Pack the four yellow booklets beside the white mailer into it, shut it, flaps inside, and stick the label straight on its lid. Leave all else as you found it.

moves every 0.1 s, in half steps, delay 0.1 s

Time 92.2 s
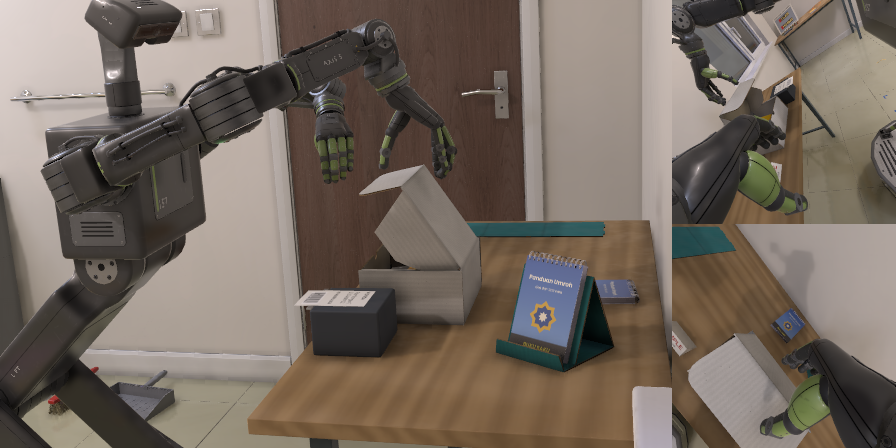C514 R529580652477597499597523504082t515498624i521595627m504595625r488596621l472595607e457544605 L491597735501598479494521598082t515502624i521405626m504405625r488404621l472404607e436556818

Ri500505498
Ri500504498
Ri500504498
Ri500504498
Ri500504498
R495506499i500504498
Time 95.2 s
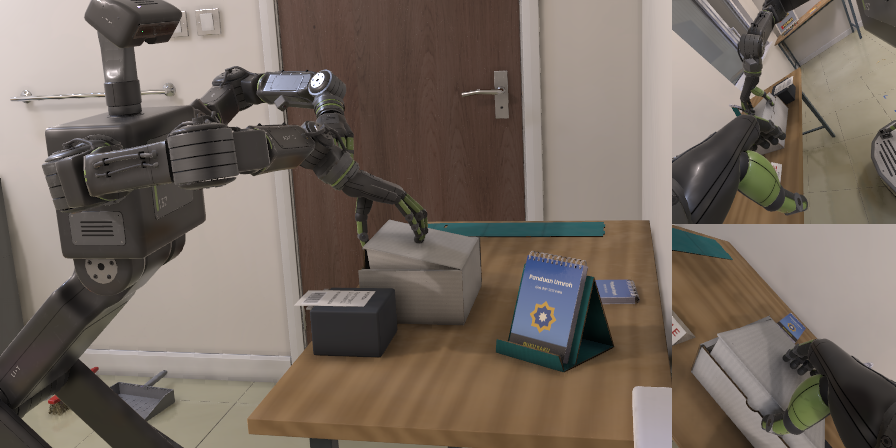C514 R517613654509600500600491504080t515503625i521600625m503596625r488591621l472593608e450558586 L491597735501598479494521598082t515502624i521405626m504405625r488404621l472404607e436556818

R478508506498500536500m501500501l501502499
R484510505498500529500l500502499
R489508502499500519500m500498501
R493506500501500509500
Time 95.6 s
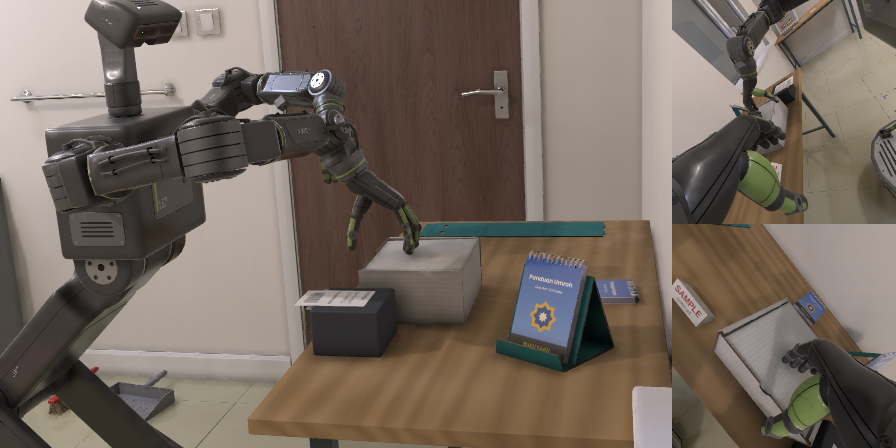C514 R513615656485599499599515504083t515498625i521596626m504597625r488596621l472596606e453557591 L491596735501598479494521598082t515502624i521405626m504405625r488404621l472404607e436556818

hold
R495506499m500496501
Rm501495501l500499501
R495504499t500502500i500497500m501494501r500496500l500495502
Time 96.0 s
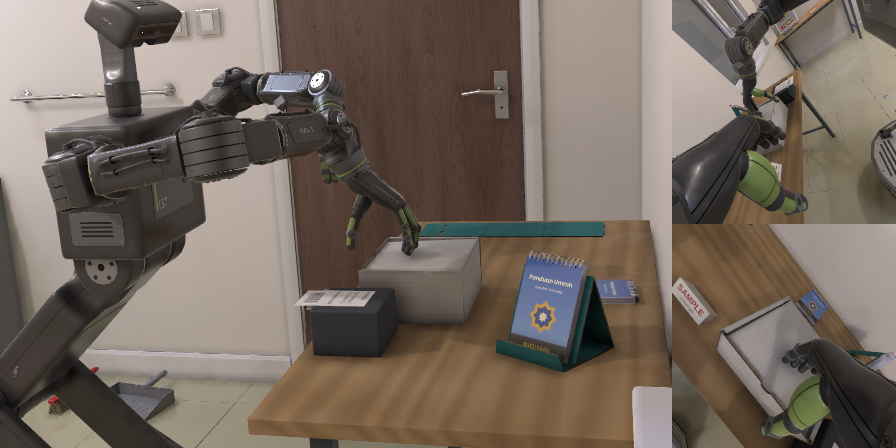C514 R512615656484599499599516504084t515498625i521596626m504598625r488596621l472597606e453557591 L491596735501598479494521598082t515502624i521405626m504405625r488404621l472404607e436557818

R495490499t500504500i500495500m500494500r500495500
R496468498m500495500l500497501
R491446484501496497500t500504500i500497500m500496500
R478438466502492492500t500505500i500497500m500498500
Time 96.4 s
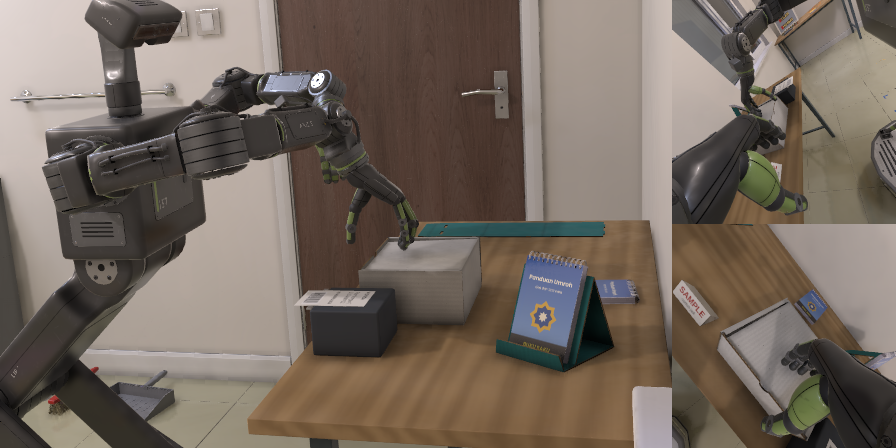C514 R512610656483599499598517504075t515502625i521591625m504592625r488591621l472592608e453556591 L491597735501598479494521598082t515502624i521405626m504405625r488404621l472404607e436557818

R465448444504486484500t500501500i500499500e439486436
R454466429506480478500t500506500i500496500m500498500e417502417
R449478421505476476500t500499500i500501500m500499500l501498501e403518413
R449482421505476476500e393528419
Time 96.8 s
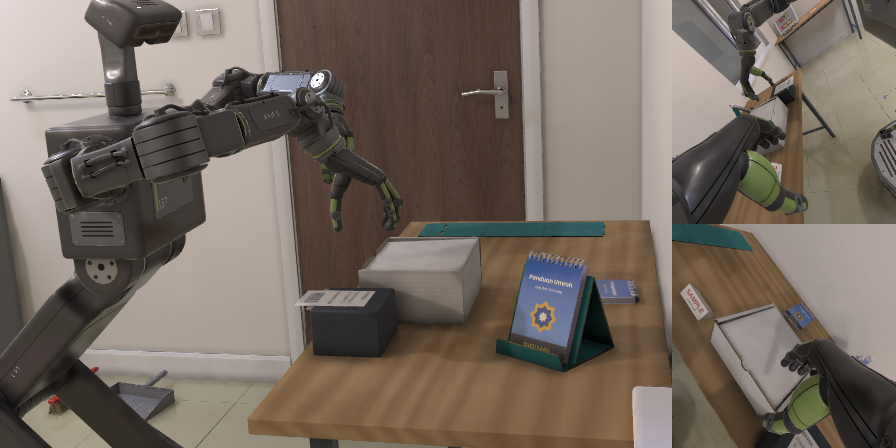C514 R503601641499600501598501519067t515507625i521588625m504590625r488591621l472592608e435555573 L491596735501598479494521598082t515502624i521405626m504405625r488404621l472404607e436556818

R451482424506478475500m500501500l501500500e385530430
R452482429505478476500l500501500
R459484438503482482500 L497498499
R469490451504486486500
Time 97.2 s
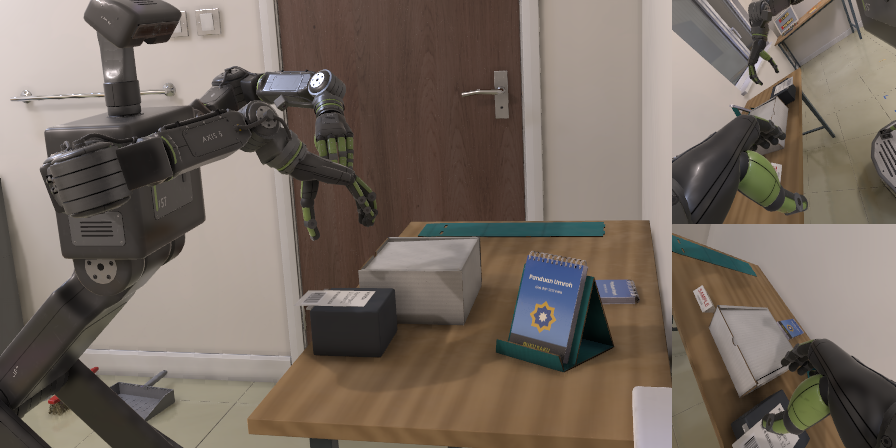C514 R495597627515599505593484533071t515504625i521590625m504590625r488591621l473591608e416560562 L491596735501598479494521598082t515502624i521405626m504405625r488404621l472404607e436556818

R484494472502492492500
hold
hold
R500500500
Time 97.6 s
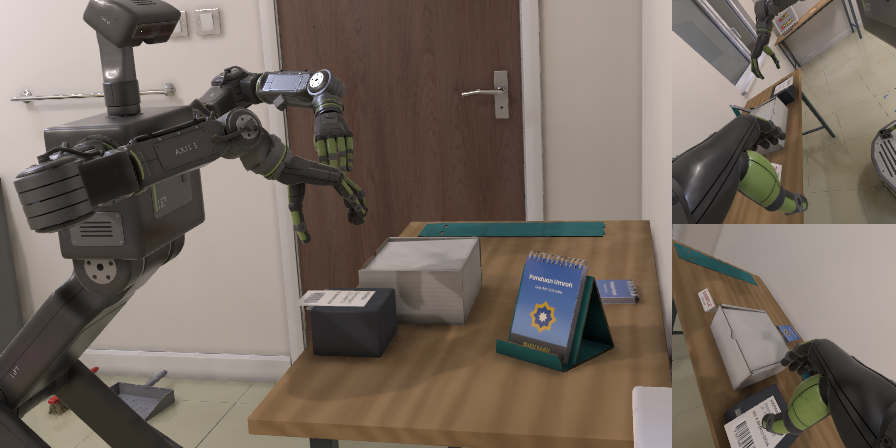C514 R492596622520598507590479537071t515504625i521590625m504590625r488591621l473592608e405563559 L491596734501598479494521598082t515502624i521405626m504405625r488404621l472404607e436556818

hold
hold
Rt500497500i499504500m500489497r500496500
Rt500491500i497509500m500472487r500477494l501486503
Rt500487499i495512499m501458465r501455474l505461495
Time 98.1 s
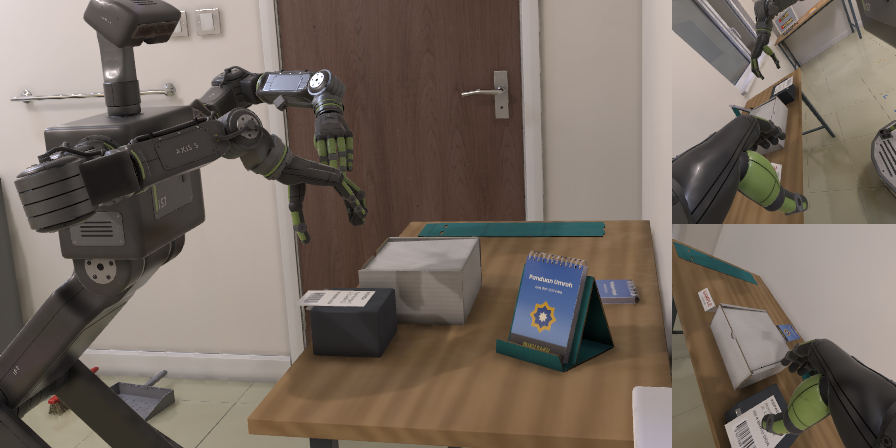C514 R492597622519598507591479537070t515500625i520595626m504577621r488583620l473589609e405563559 L491596735501598479494521598082t515502624i521405626m504405625r488404621l472404607e436556818

Rt500488498i495510498m502468459r502458455l507448470
Ri497506498m502483465r502475457l504464452
Rt500496499l501489461
Rr500499492l499501480
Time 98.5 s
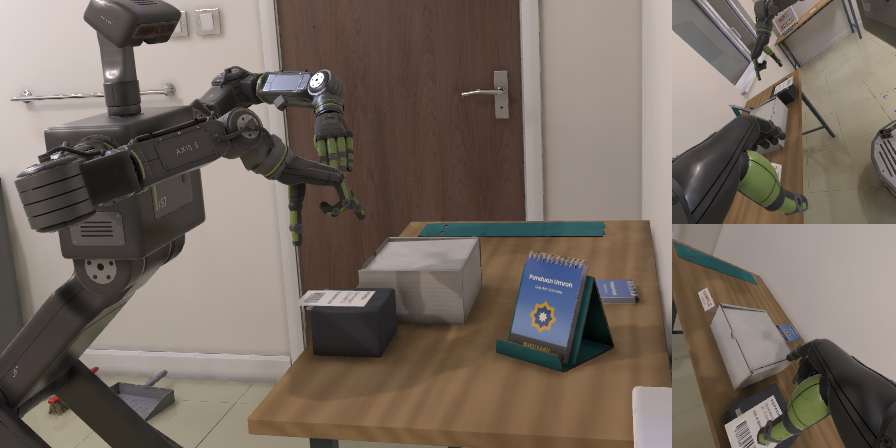C514 R492597622519598507591479537071t515488623i515605624m506544576r490540572l478538566e405563559 L491596735501598479494521598082t515502624i521405626m504405625r488404621l472404607e436556818

Rm500500498r500500498l501500496
Rr500501495l501500497
Rr500501496
Rr500500498
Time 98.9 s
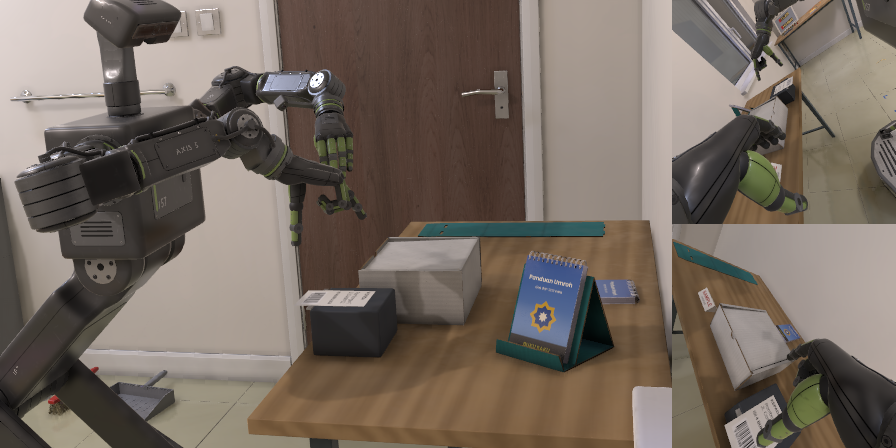C514 R492597622519598507591479537072t515487623i515605623m506543574r490540568l479538561e405563559 L491596735501598479494521598082t515502624i521405626m504405625r488404621l472404607e436556818

Rr500500499
B499500494
B496500480
B493500463
B491500448
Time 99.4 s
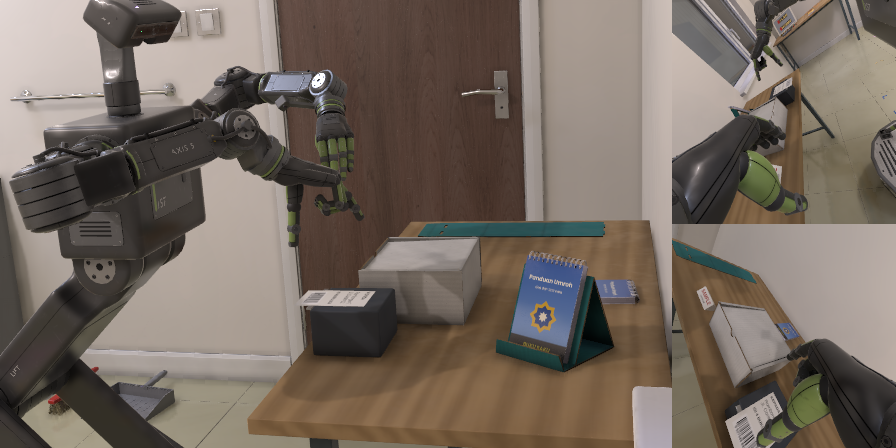C514 R490597620519598507592480535072t515488623i515605623m506544574r490540566l479539560e401563559 L491597732501598479497521598082t515502624i521405626m504405625r488404621l472404607e438556817

B490500441
B489500442
B490500450
B493500463
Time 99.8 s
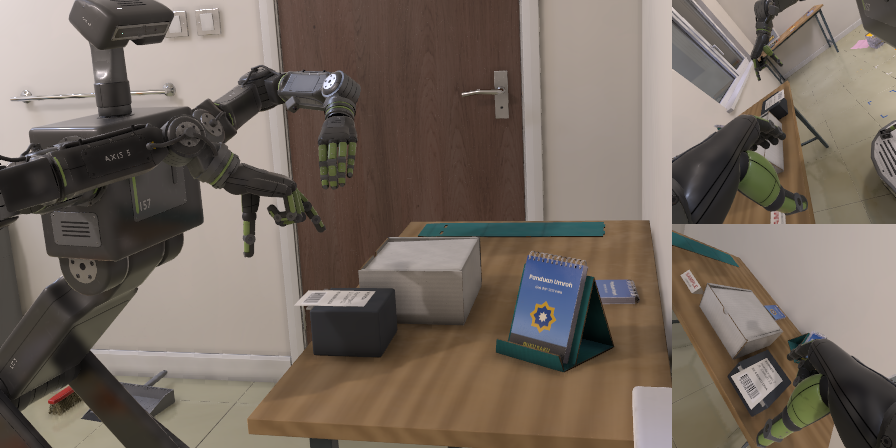C514 R472597606520598504596479519072t515488623i515605623m506544574r490540566l479539560e375563561 L492596717497598479513521597082t515502624i521405626m504405625r488404621l472404607e455556809

B497500481
hold
hold
hold
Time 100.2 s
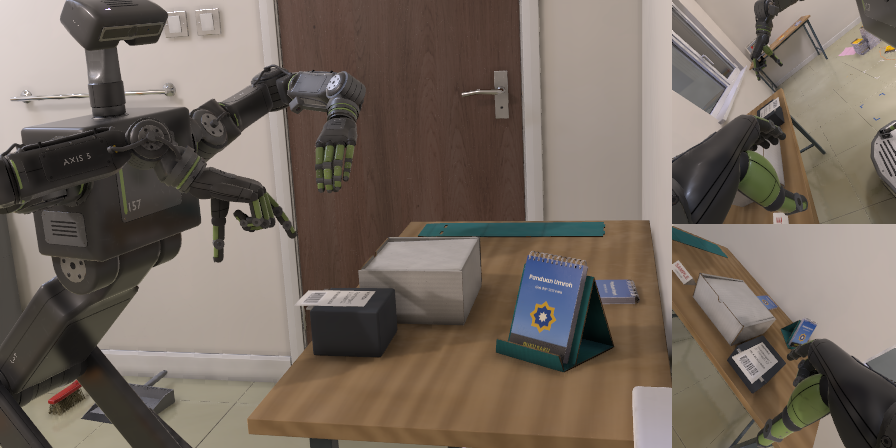C514 R464596601521598502597479512072t515488623i515605623m506544574r490540566l479539560e364563563 L492596711496598479520521596082t515502624i521405626m504405625r488404621l472404607e461556805

hold
hold
hold
hold
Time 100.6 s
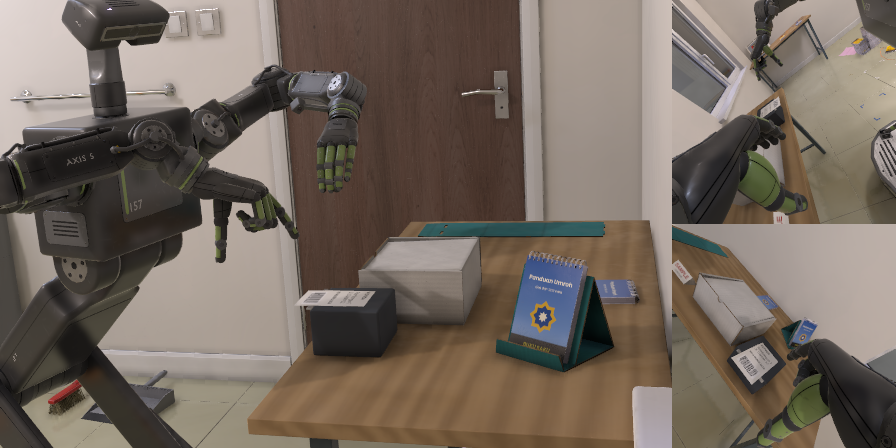C514 R464597601520598502597479512072t515488623i515605623m506544574r490540566l479539560e364563563 L492596711496598479520521596082t515502624i521405626m504405625r488404621l472404607e461556805

hold
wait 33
R508510518502502492500t500507501i500488502 L517510497
R519526537506504483500t500512501i500481502 L538522494
R529540550511504475500t500514501i500483501 L560534488502500499500
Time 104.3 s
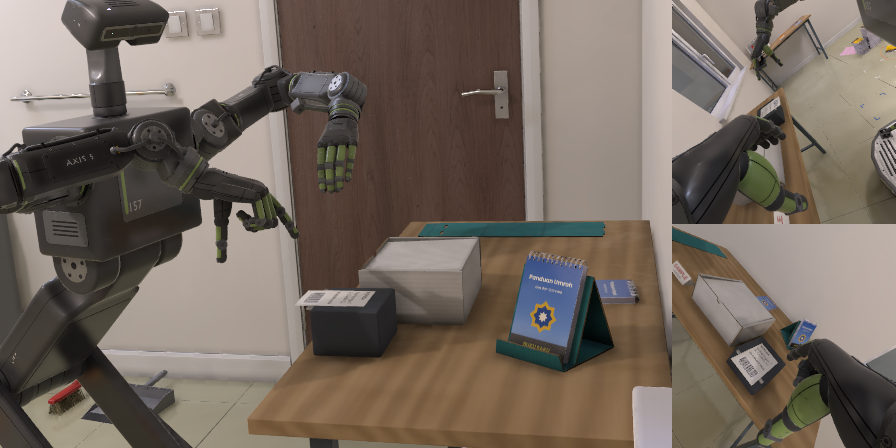C514 R466598604525597503596475511064t515492624i515598625m506544574r490540566l479539560e365565563 L494598710496598479520521596082t515502624i521405626m504405625r488404621l472404607e464561804

R533548553512506470500t500513500i500487500 L576540483505500497500
R527554538515506466500t500513500i500495500 L586536477511496496500e577650430
R515552514516508463500t500512500i500494500 L588526468519494493500e577608409
R499544498516508463500t500503500 L582506454524494490500e581562393
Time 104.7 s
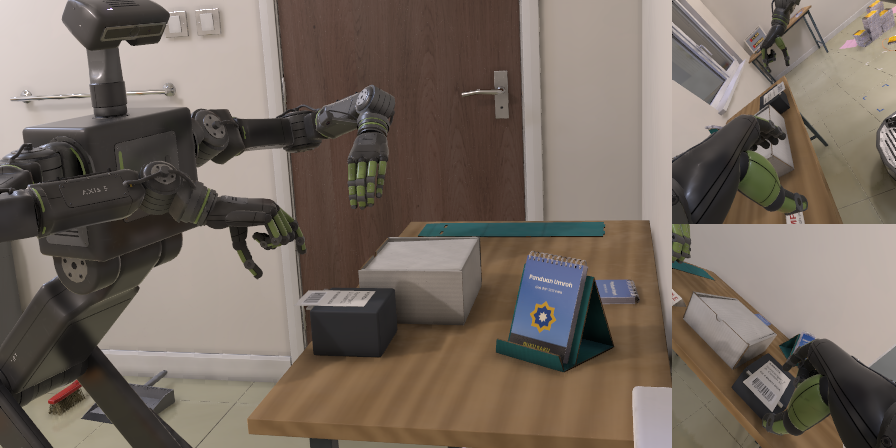C514 R473609614546588510589454503039t515509624i515583625m506544574r490540566l479539560e366578563 L512606707497599485518516597082t515502624i521405626m504405625r488404621l472404607e481589790

R490532494514506464500t500509500i500487499m500500498r500500498l500500498 L579490445528494488500e578524387
R482524497514508464500t500501500i500497500m500500499r500500499l500501500 L581482444527494487500
R479516503514508464500t501512499i501489499m500500498r500500498l500500499 L583480447525496488500
R479514508514508464500t500499500i500505501m500500501r500500501l500500501 L583480452522496490500
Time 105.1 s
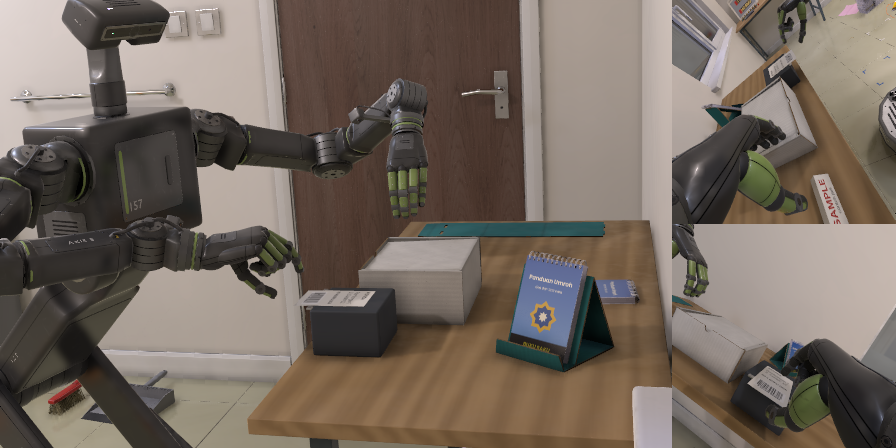C514 R471616613568572516573432492028t515515624i515574625m506544573r490540565l479539559e356593567 L530606696504600504515495599082t515502624i521405626m504405625r488404621l472404607e496591766

R482512508513508467500 L579480454519496489500
R499512505509506476500e491550521 L567484463516496491500
R513510502505504485500 L549486474512498493500
R513504502 L527490487
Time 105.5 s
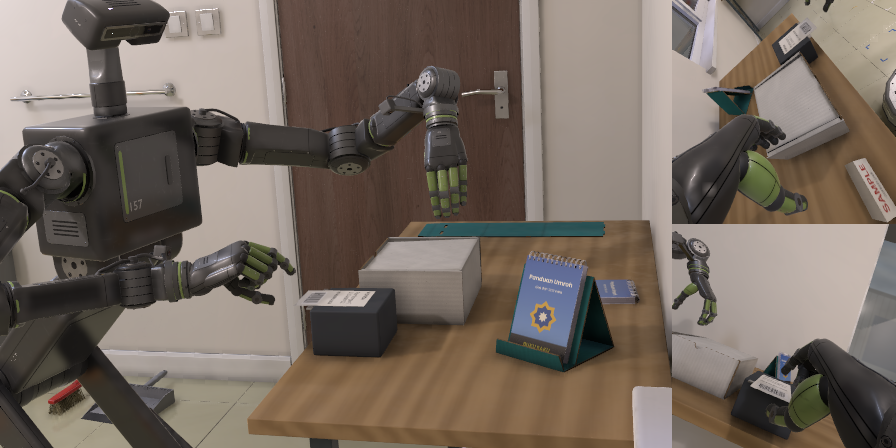C514 R470618614581556517559421484030t515515624i515578626m506544574r490540566l478539559e352603571 L545603688508598517512482598082t515502624i521405626m504405625r488404621l472404607e502586751

hold
hold
hold
hold
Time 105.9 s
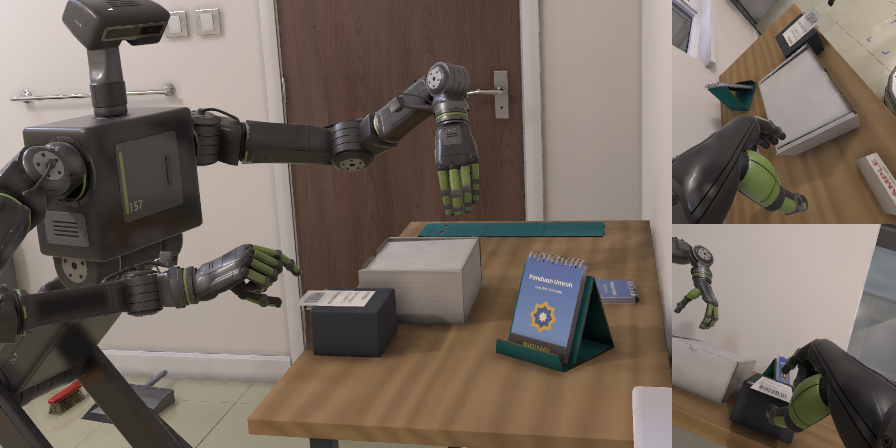C514 R471618615583554517556419483031t515515624i515578626m506544574r490540566l478539559e354605572 L549602686510598519511480597082t515502624i521405626m504405625r488404621l472404607e503583747

hold
R501500502
hold
hold
hold
